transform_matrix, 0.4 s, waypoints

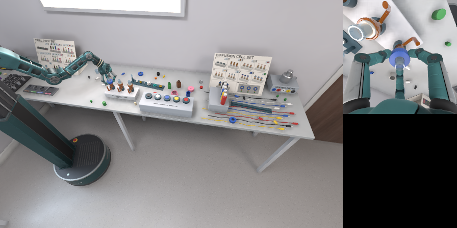R 538 199 129, -1 0 -100, -100 10 1, 42, tips 0 -30 152, 25 15 152, -25 15 152. Base. Camera 866 -908 986, 9 61 -79, 98 -18 -3
matrix: -0.099 -0.995 -0.007 0.538 -0.995 0.099 0.000 0.199 0.001 0.007 -1.000 0.129; gripper: 0.042; thumb: 0.000 -0.030 0.152; index: 0.025 0.015 0.152; middle: -0.025 0.015 0.152
base: 0.000 0.000 0.000

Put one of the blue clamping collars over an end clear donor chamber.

matrix: -0.826 -0.564 -0.007 0.539 -0.564 0.826 -0.002 0.200 0.007 0.003 -1.000 0.129; gripper: 0.028; thumb: 0.000 -0.020 0.149; index: 0.014 0.007 0.148; middle: -0.015 0.006 0.148
